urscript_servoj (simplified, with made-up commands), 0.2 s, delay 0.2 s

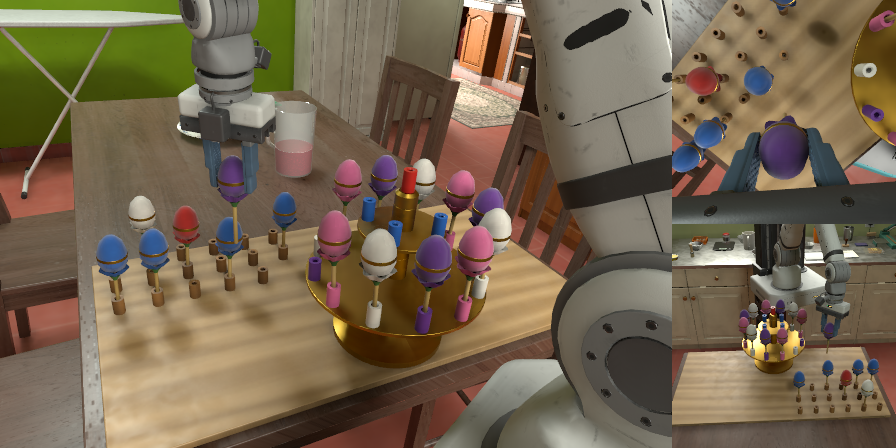R joints 8 28 106 -7 42 62, 578 -90 243, 5 -9 -100, -90 -43 -1, 40. Torso joints 542. Base. Camera 77 297 535, 55 -68 -49, -75 -66 7
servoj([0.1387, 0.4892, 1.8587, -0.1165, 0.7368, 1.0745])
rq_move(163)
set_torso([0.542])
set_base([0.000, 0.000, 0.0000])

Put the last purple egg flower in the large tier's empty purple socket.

servoj([0.2155, 0.3463, 2.0484, -0.1191, 0.6900, 1.0036])
rq_move(174)
set_base([0.000, 0.000, -0.0003])
